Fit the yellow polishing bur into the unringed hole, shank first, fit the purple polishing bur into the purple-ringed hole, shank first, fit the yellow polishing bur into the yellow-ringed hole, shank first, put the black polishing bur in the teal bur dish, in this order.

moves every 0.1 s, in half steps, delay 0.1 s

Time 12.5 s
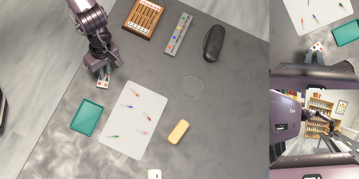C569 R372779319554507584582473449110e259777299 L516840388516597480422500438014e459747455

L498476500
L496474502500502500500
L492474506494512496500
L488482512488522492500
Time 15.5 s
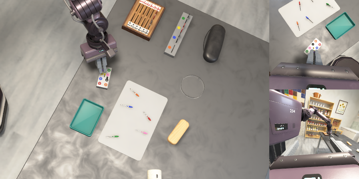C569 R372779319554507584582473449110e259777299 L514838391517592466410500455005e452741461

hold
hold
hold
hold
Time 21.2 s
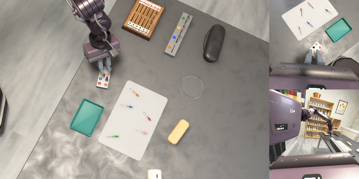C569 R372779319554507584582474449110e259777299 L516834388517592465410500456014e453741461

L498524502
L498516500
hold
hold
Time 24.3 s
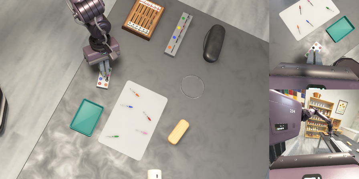C569 R372779319554507584582473449110e259777299 L516837388517592465410500456004e454742460

L498482500500502500500
L496486502500514500500
L496490504500526500500
L496492506500532500500
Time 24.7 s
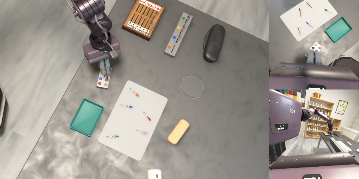C569 R372779319554507584582473449110e259777299 L516834388516592464408500460004e453741460

L492494508500532500500e506506496
L490496508500532500500e506504496
L492498508498532500500
L492500508500532500500
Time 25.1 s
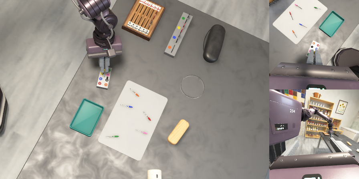C569 R372779319554507584582473449110e259777299 L515833389507592461401500484004e454741460

L492502506500532500500
L492504506500532500500
L494504504500530500500
L496504502500518500500
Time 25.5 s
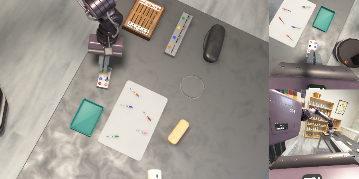C569 R372779319554507584582473449110e259777299 L514834391497592461400500508004e456741457

L498508502500506500500
L498508502
L498504502
L498500500
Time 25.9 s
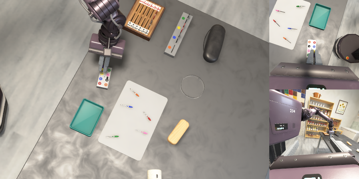C569 R372779319554507584582473449110e259777299 L514836391493592461401500517004e457742455

hold
hold
L496498502
hold
hold
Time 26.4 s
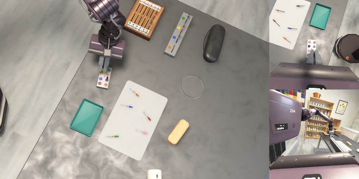C569 R372779319554507584582473449110e259777299 L514836391493592461401500517004e457742455

L498498500
L498500500
L498502502
L498504502
hold
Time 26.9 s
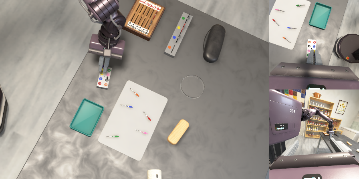C569 R372779319554507584582473449110e259777299 L514837391493592461401500517004e457742455

hold
hold
L496502500
L496508500
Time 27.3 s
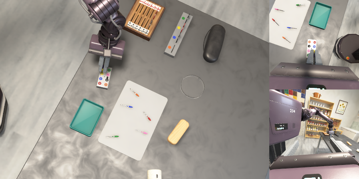C569 R372779319554507584582473449110e259777299 L514837391493592461401500516004e457742455

L496510500
L498510502
hold
hold
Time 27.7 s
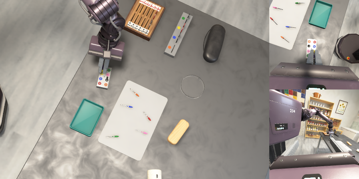C569 R372779319554507584582473449110e259777299 L514840391493592461401500517004e458743455

hold
L498498500500500500510
L498498500500500500509
hold
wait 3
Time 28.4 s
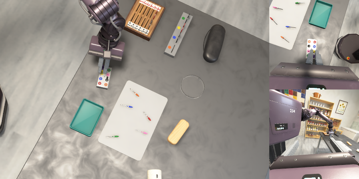C569 R372779319554507584582473449110e259777299 L514840391493592461401500517014e458743455

hold
L496498502
hold
hold
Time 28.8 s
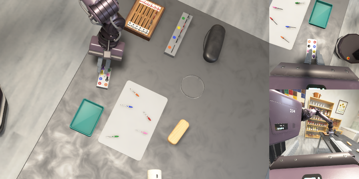C569 R372779319554507584582473449110e259777299 L514840391493592461401500517013e458743455

hold
L498488500
L498480500
L496474500
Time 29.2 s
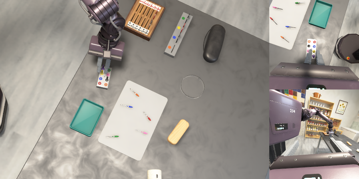C569 R372779319554507584582473449110e259777299 L514839391493592461401500517013e458743455

L498470500
L502472496
L506480490498500500500
L512488478496500500500
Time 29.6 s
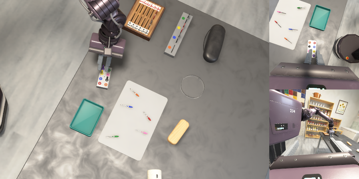C569 R372779319554507584582473449110e259777299 L514833391493592461401500516013e457741455

L516496474
L514506480498500500500
L508514486498500500500
L504520492498500500500
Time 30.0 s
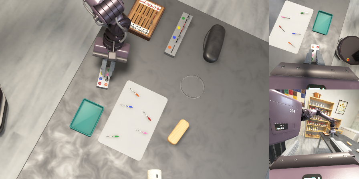C569 R372779319554507584582474449110e259777299 L518833386493591459401500517013e460744452

L500524498
L496522502
L498514502
L498506500
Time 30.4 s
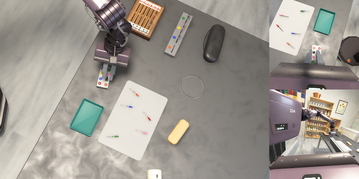C569 R372779319554507584582473449110e259777299 L519838384493591459401500517013e461747451

hold
L496498502
hold
L496498500500500500487
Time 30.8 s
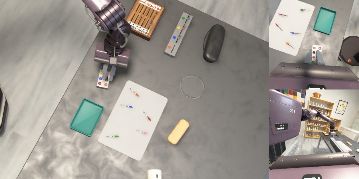C569 R372779319554507584582473449110e259777299 L519839384493591459401500517013e462748451

L498498500
hold
hold
hold
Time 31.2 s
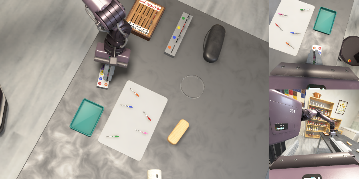C569 R372779319554507584582473449110e259777299 L519839384493591459401500517004e462748451

hold
L496496502498500498500
L496492502
L496480502
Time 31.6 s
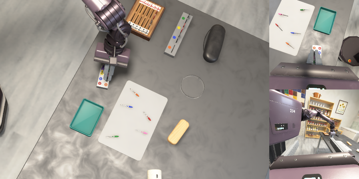C569 R372779319554507584582473449110e259777299 L519839384493591458401500517004e461747451

L496468502
L496454500e494494506
L496444498498498500500
L494448488496490498500
